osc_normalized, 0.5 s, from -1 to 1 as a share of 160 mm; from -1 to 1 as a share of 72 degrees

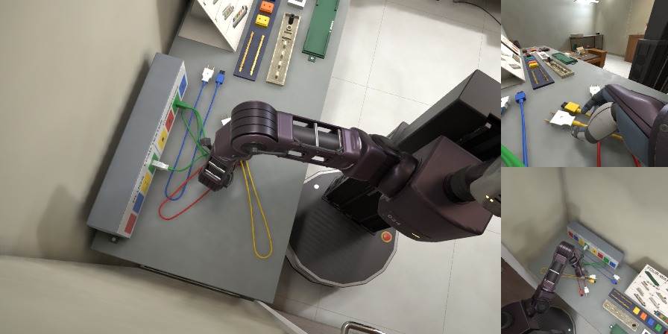R 145 -506 853, -38 -57 -73, -83 56 0, 15, tips 13 20 105, 13 59 105, 6 36 63, -8 34 56, -18 33 50. Base. Camera 474 -284 1915, -26 -11 -96, -59 80 6

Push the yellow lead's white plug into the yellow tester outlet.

[-0.074, -0.111, -0.098, -0.005, 0.000, -0.002, 0.63, 0.000, 0.000, 0.000, 0.000, 0.000, 0.000, 0.000, 0.000, 0.000, 0.000, 0.000, 0.000, 0.000, 0.000, 0.000, 0.000, 0.000, 0.000]
